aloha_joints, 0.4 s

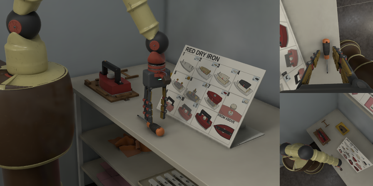R joints 59 17 39 93 0 30 -132, 305 -452 72, 0 -1 -100, -96 28 0, 48. Torso joints 252. Base. Camera -667 -1412 701, 63 68 -37, 74 -68 1
[1.023, 0.303, 0.683, 1.618, -0.008, 0.526, -2.308, 0.36, 0.252, 0.000, 0.000, 0.000]

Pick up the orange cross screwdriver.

[1.023, 0.352, 0.702, 1.594, -0.008, 0.484, -2.307, 0.36, 0.252, 0.000, 0.000, 0.000]
